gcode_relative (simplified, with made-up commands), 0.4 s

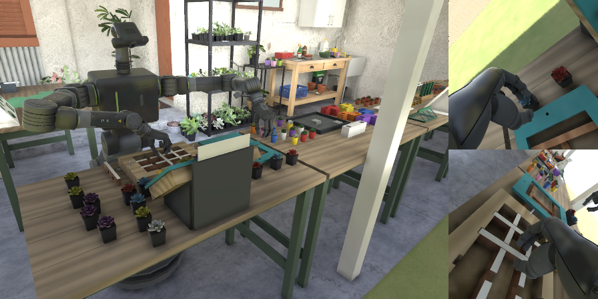R 309 40 73, 2 14 -99, -2 99 14, 21, tips 14 28 125, 24 65 126, 6 64 126, -10 43 58, -22 41 52. L 551 419 164, 0 0 -100, -100 0 0, 25, tips 15 -27 124, 24 -66 125, 7 -67 125, -10 -40 66, -22 -39 60. Base. Camera 1403 -457 627, -72 56 -41, 60 80 3

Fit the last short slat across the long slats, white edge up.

T1 G91 G1 X1.5 Y-84.0 Z18.7 A-2.5 B0.0 C-0.1 S25.6
T1 M100 (thumb) 0.9 1.0 0.0
T1 M100 (ring) 1.1 -2.5 4.4
T1 M100 (little) 0.2 -0.4 3.5
T2 G91 G1 X-0.2 Y-0.4 Z0.3 A0.0 B0.0 C0.0 S25.0
